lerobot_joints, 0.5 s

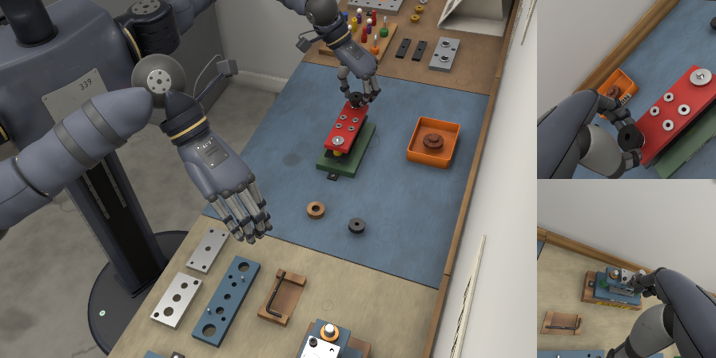R joints 103 10 -76 85 -114 97 -110, 573 37 312, 0 0 -100, 100 0 0, 96, tips 15 -12 123, 21 106 124, 4 106 125, -13 107 122, -28 104 102. L joints 90 110 -94 115 77 -52 19, 391 536 115, -1 0 -100, -99 -17 1, 30, tips 15 -25 124, 24 -70 125, 6 -70 125, -10 -43 56, -22 -42 51. Torso joints 712. Camera 1002 -218 915, -54 40 -74, 68 73 -10
{"right_j1.pos": 103.2, "right_j2.pos": 10.0, "right_j3.pos": -76.0, "right_j4.pos": 84.7, "right_j5.pos": -114.3, "right_j6.pos": 96.6, "right_j7.pos": -109.6, "right_grip.pos": 100, "right_thumb_x.pos": 14.9, "right_thumb_y.pos": -12.0, "right_thumb_z.pos": 123.1, "right_index_x.pos": 21.1, "right_index_y.pos": 105.6, "right_index_z.pos": 124.2, "right_middle_x.pos": 3.9, "right_middle_y.pos": 106.3, "right_middle_z.pos": 125.3, "right_ring_x.pos": -12.6, "right_ring_y.pos": 106.7, "right_ring_z.pos": 121.6, "right_little_x.pos": -28.2, "right_little_y.pos": 104.3, "right_little_z.pos": 102.2, "left_j1.pos": 90.3, "left_j2.pos": 109.8, "left_j3.pos": -94.2, "left_j4.pos": 115.3, "left_j5.pos": 76.6, "left_j6.pos": -51.5, "left_j7.pos": 19.5, "left_grip.pos": 31, "left_thumb_x.pos": 15.2, "left_thumb_y.pos": -24.9, "left_thumb_z.pos": 124.0, "left_index_x.pos": 23.6, "left_index_y.pos": -69.7, "left_index_z.pos": 125.3, "left_middle_x.pos": 5.8, "left_middle_y.pos": -69.6, "left_middle_z.pos": 124.9, "left_ring_x.pos": -9.8, "left_ring_y.pos": -42.8, "left_ring_z.pos": 55.8, "left_little_x.pos": -21.8, "left_little_y.pos": -42.1, "left_little_z.pos": 51.0, "t1.pos": 712.3}

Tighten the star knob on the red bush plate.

{"right_j1.pos": 103.2, "right_j2.pos": 10.1, "right_j3.pos": -76.0, "right_j4.pos": 84.8, "right_j5.pos": -114.3, "right_j6.pos": 96.6, "right_j7.pos": -109.6, "right_grip.pos": 100, "right_thumb_x.pos": 14.9, "right_thumb_y.pos": -12.0, "right_thumb_z.pos": 123.1, "right_index_x.pos": 21.1, "right_index_y.pos": 105.6, "right_index_z.pos": 124.2, "right_middle_x.pos": 3.9, "right_middle_y.pos": 106.3, "right_middle_z.pos": 125.3, "right_ring_x.pos": -12.6, "right_ring_y.pos": 106.7, "right_ring_z.pos": 121.6, "right_little_x.pos": -28.2, "right_little_y.pos": 104.3, "right_little_z.pos": 102.2, "left_j1.pos": 92.9, "left_j2.pos": 103.0, "left_j3.pos": -96.1, "left_j4.pos": 95.4, "left_j5.pos": 118.3, "left_j6.pos": -62.7, "left_j7.pos": -54.2, "left_grip.pos": 16, "left_thumb_x.pos": 16.7, "left_thumb_y.pos": -43.3, "left_thumb_z.pos": 119.0, "left_index_x.pos": 22.5, "left_index_y.pos": -60.4, "left_index_z.pos": 123.5, "left_middle_x.pos": 5.7, "left_middle_y.pos": -62.5, "left_middle_z.pos": 122.8, "left_ring_x.pos": -10.0, "left_ring_y.pos": -42.7, "left_ring_z.pos": 55.7, "left_little_x.pos": -21.2, "left_little_y.pos": -41.3, "left_little_z.pos": 51.6, "t1.pos": 712.3}
